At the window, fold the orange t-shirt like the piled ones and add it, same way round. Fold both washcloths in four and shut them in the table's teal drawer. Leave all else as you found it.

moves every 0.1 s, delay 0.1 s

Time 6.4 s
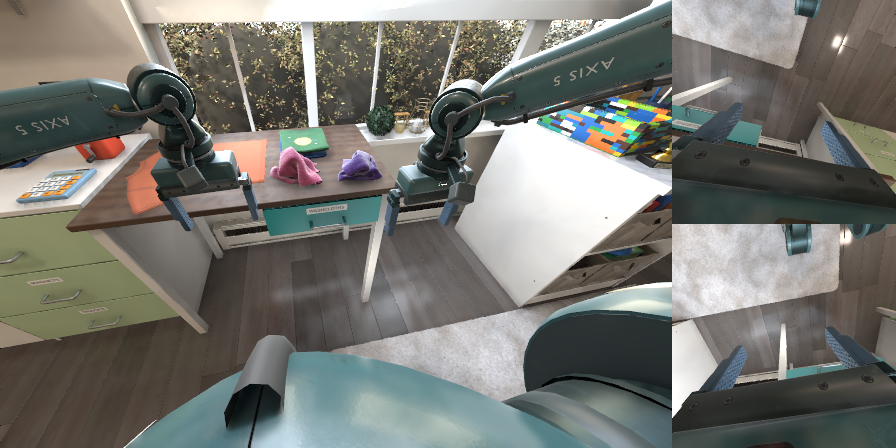C544 R543579331500600500403500476110e597489293 L448573329501600501403501475110e394523276 E486544

hold
L491500492
L477500478
L467499469
L465500468
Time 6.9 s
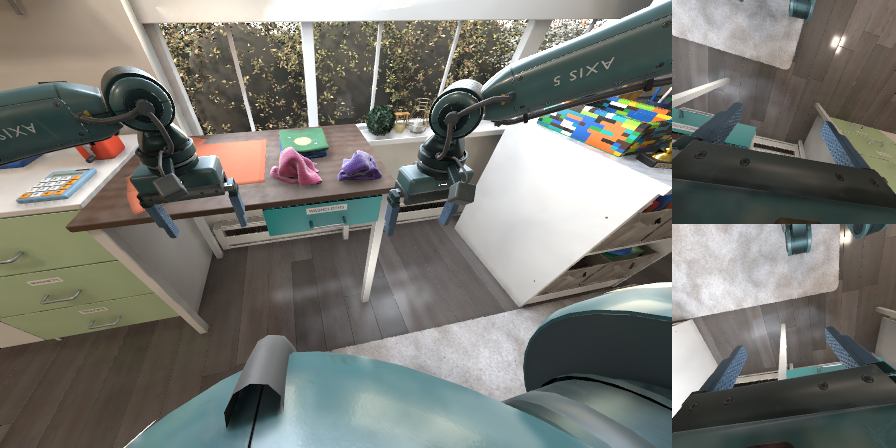C544 R543579331500600500403500476110e598489293 L440573321500600501403501475110e386524268 E486544

L465500468
L465500468
L466500468
L466500468
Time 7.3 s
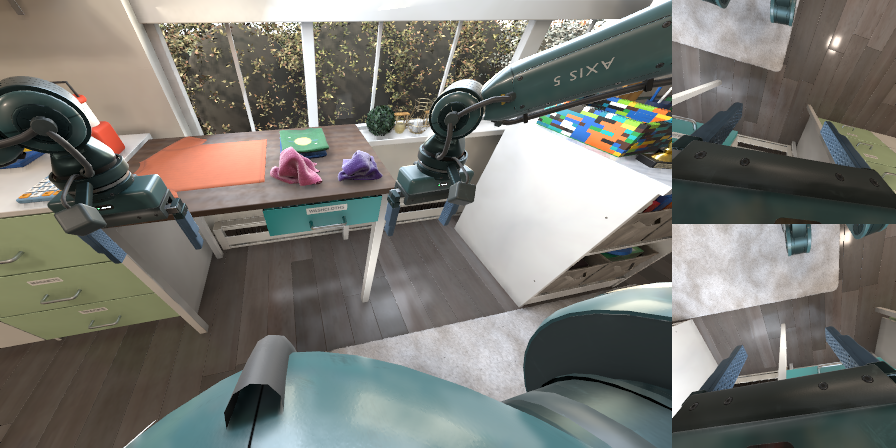C544 R543579331500600500403500476110e597489293 L424573308500600501403501475110e375527251 E486544

L466500468e484505455
L466500468
L465499468
L465500469
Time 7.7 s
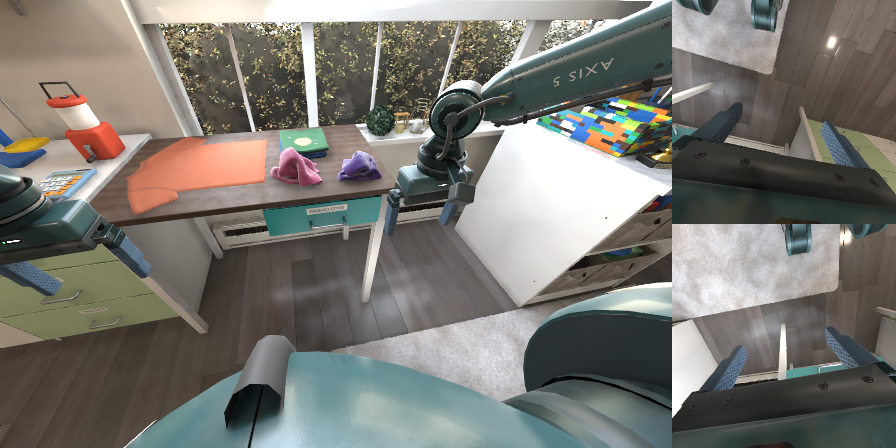C544 R543579331500600500403500476110e597489293 L409573294500600501403501476110e369531230 E486544

L475500476499500500500
L489500489
hold
hold
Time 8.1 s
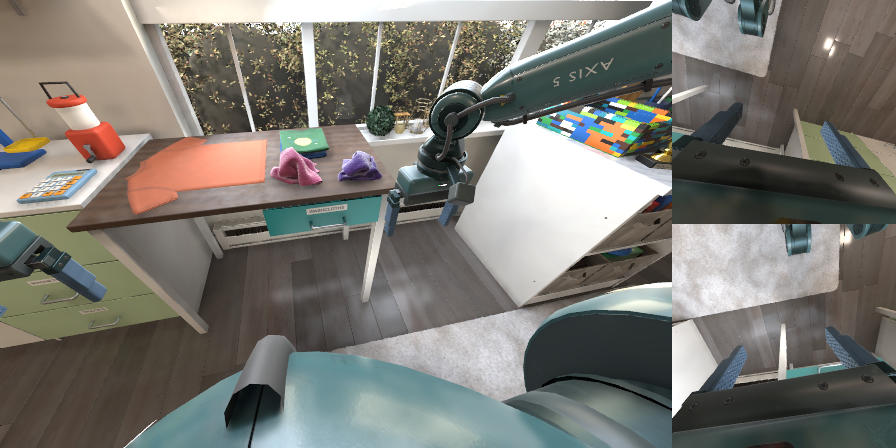C544 R543579331500600500403500476110e597489293 L402573287500600501403501476110e368533221 E486544

hold
hold
hold
R500501500e499497502 Le500496499
Re498495504 L500501500e500493499
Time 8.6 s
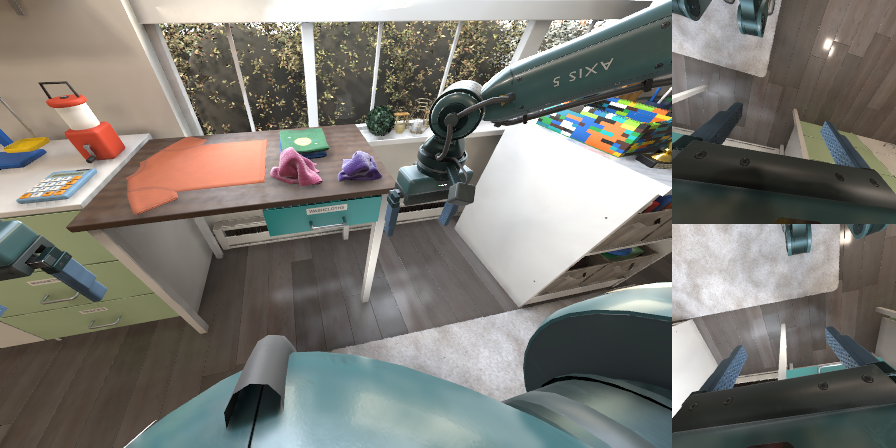C544 R543579331500600500403500476110e597489293 L403574287500600500403500475110e368533222 E486544

Re498493505 Le500492498
Re498492505 Le500492498
Re497491506 Le500491498
Re497489507 Le500489498
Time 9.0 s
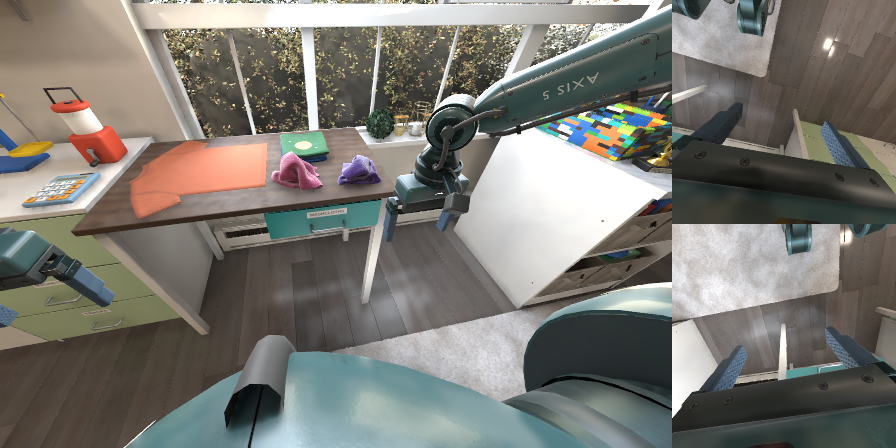C544 R543584331500600500403500476110e597491295 L402578287500600501403500475110e368534221 E486544

Re496488508 Le500487498
Re495487509 Le500486498
Re495487509 Le500485499
Re494486510 Le500484499
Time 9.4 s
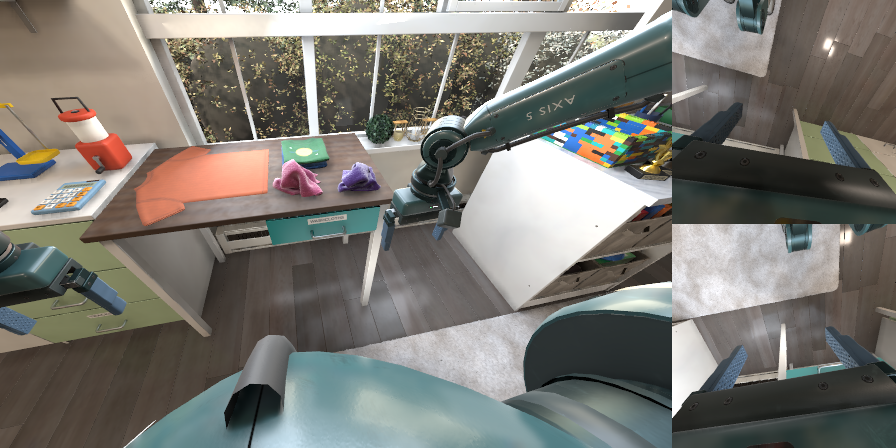C544 R543592331500600500403500476110e594493299 L402587287500600500403500475110e368535220 E486544

Re493486511 L501500500e500483499
Re493486511 Le500482499
Re493487511 Le500482500
Re492487511 Le500483500
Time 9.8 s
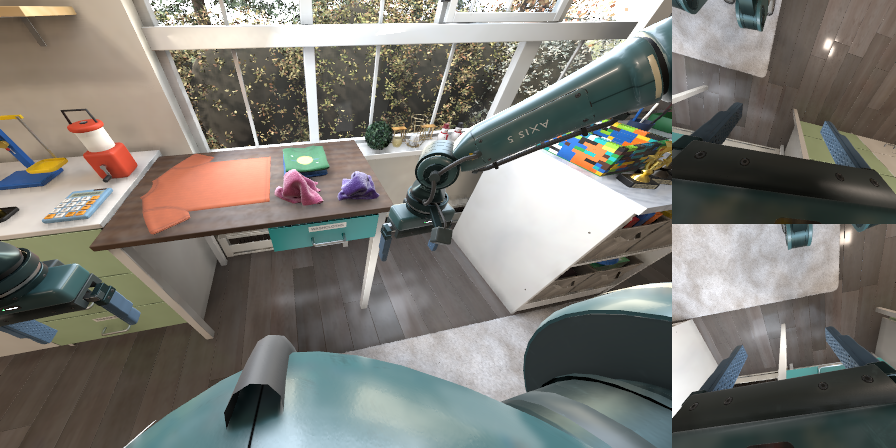C544 R543602331500600500403500476110e591496304 L403596287500600500403500475110e368537220 E486544

R499500500e492487511 Le500483501
Re492488511 Le500483501
Re492488510 Le499482502
Re493489510 L500500499e500483501
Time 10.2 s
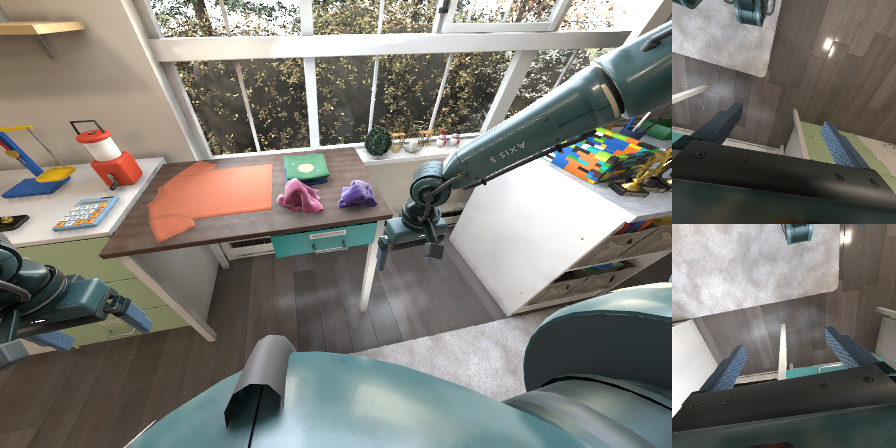C544 R543611331500600500403500476110e587499308 L403605287500600500403500475110e368538221 E486544

Re492489510 Le500484502
R500500500500500501500e492490510 Le500484503
Re492490510 Le500483504
Re491490510 L500499500e500482504
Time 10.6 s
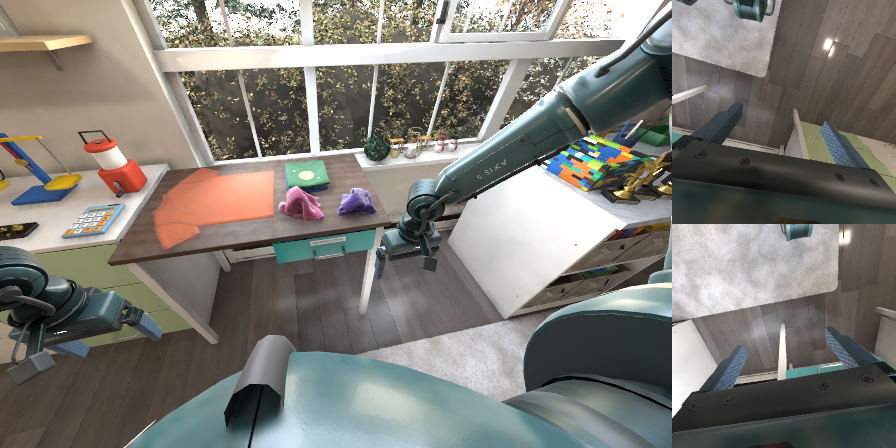C544 R543618331500600500403500476110e585504312 L403613287500600500403500475110e368541222 E486544

R500499500e491491510 Le500483504
Re494494508 Le500486504
Re497497506 Le500489503
Re499498504 Le500491502
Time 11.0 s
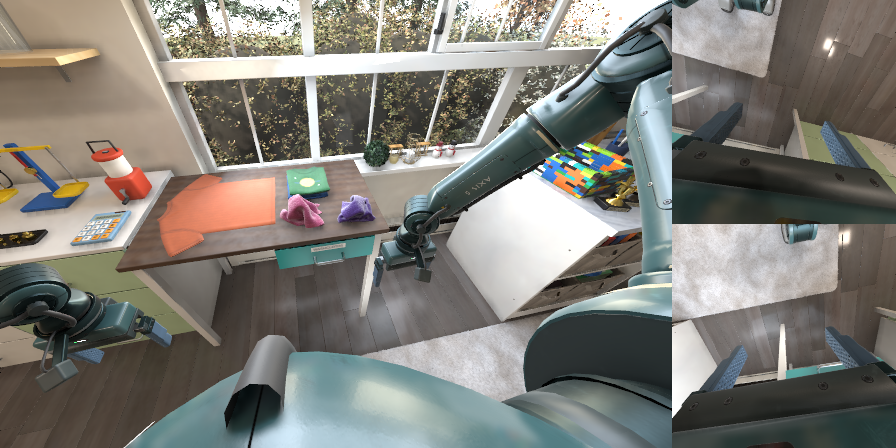C544 R543627331500600500403500476110e581509316 L402622287500600500403500475110e368542225 E486544

R499499500
Re499499502 L500499500e500494501
Le500493502
hold
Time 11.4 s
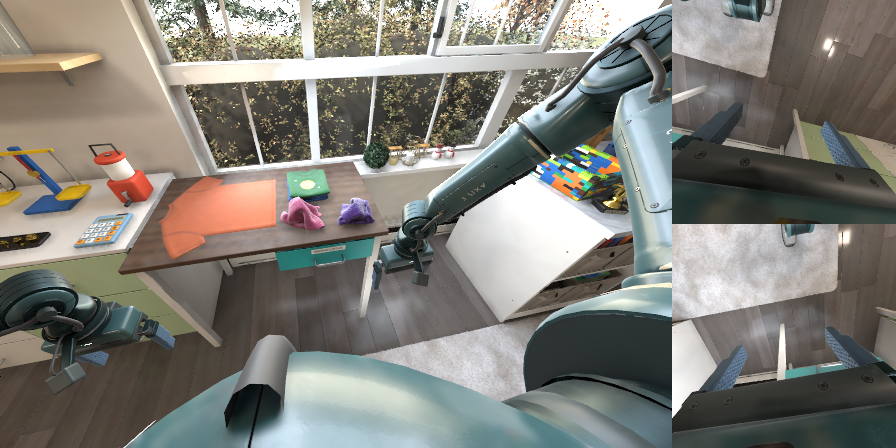C544 R543630331500600500403500476110e581511318 L403624287500600500403500475110e368542226 E486544

hold
hold
hold
E507499
E527496
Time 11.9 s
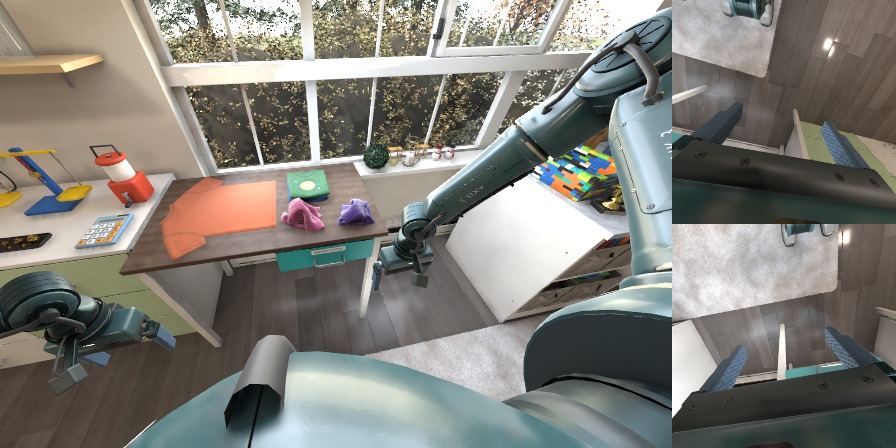C544 R543630331500600500403500476110e581512318 L403625288500600500403500476110e368542226 E486544

E554492
E570490
E566491
hold
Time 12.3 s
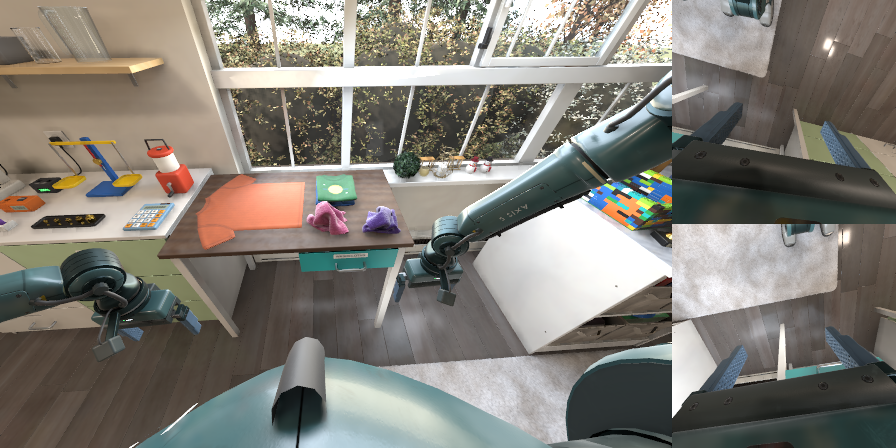C542 R560631322500600500400500493110e595512302 L414625304500600500400500493110e370543249 E496542

hold
hold
hold
hold
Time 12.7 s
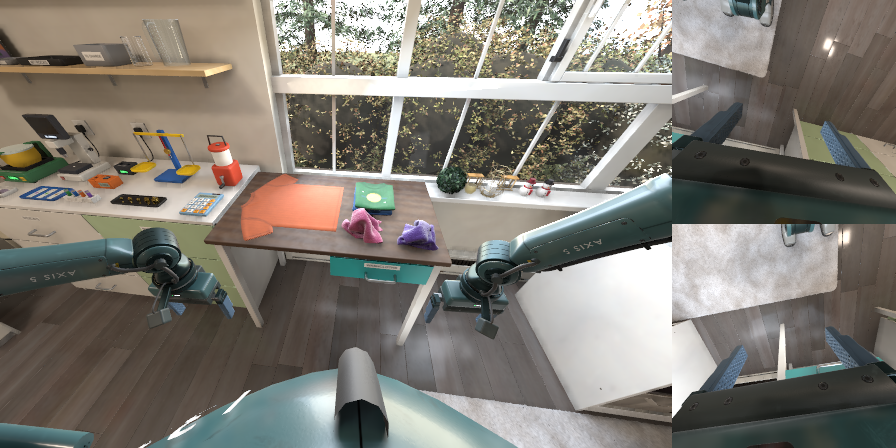C541 R573631312500600500400500508110e605513288 L426625316500600500400500508110e374543268 E504541

hold
hold
R500488500e509497491 L500491500
R500476500e519494481 L500483500
R500468500e523495476 L501477500
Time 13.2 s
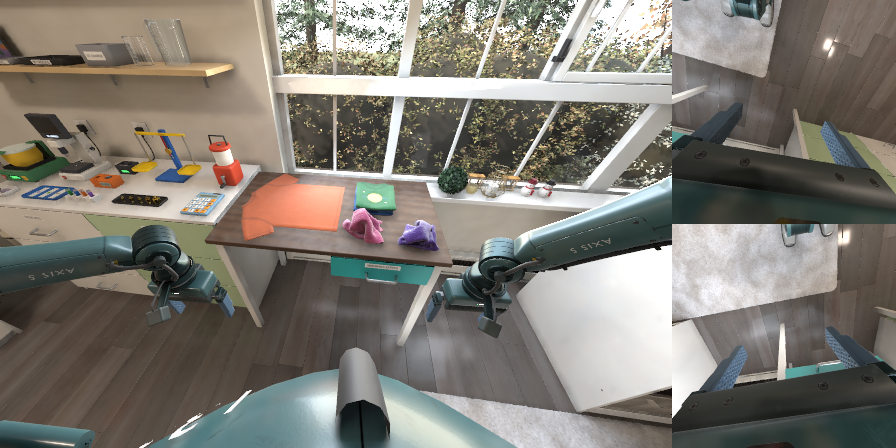C541 R573626312500600501400500508110e609511284 L426622316500600500400500507110e373542267 E505541

R501464500e519492476 L501475500
R501463500e512486478 L500474500
R500464500e507485480 L500475500
R499467500 L500477500
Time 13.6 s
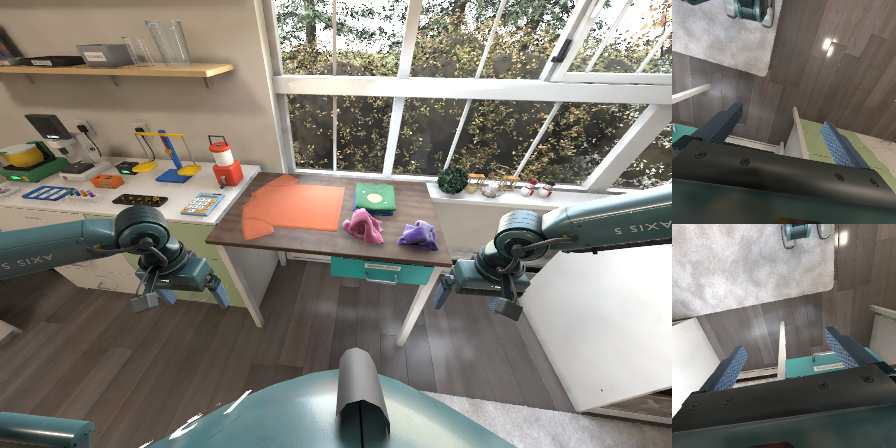C541 R573611313500600501400500508110e615506274 L426611316500600501400500508110e373540265 E505541

R500472500 L500481500
R500485500 L500489499
R500495500
hold
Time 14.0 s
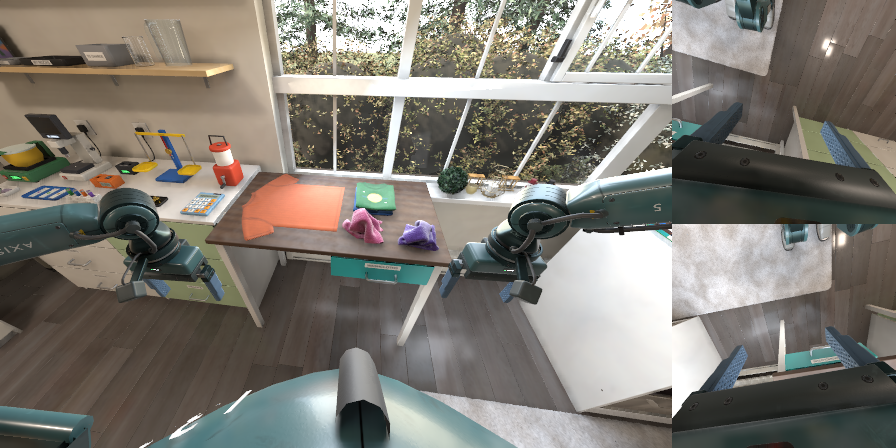C541 R573603312499600500400499508110e616503270 L426605315500600500400500508110e372539264 E505541

L500500501
hold
B505503500
B513507499
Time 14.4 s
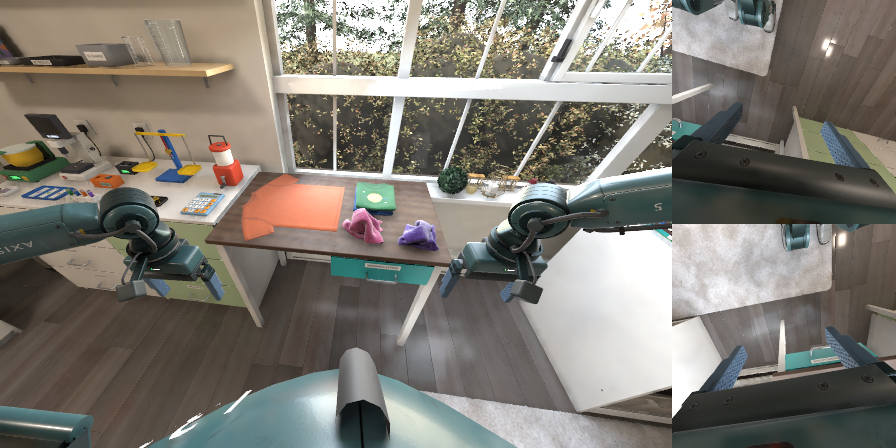C541 R573603313499600500400499508110e616503270 L426605316500600501400500508110e372539264 E505541

B522512497
B530517496
B538522496
B545526496
